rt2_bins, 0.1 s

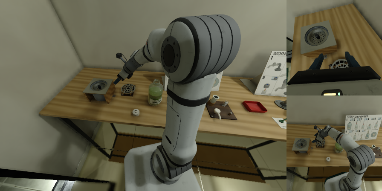R 556 197 122, 33 59 -74, 87 -49 -1, 72. Camera 2 134 524, 67 -13 -73, -20 -98 0

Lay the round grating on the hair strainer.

0 129 116 117 124 130 125 88
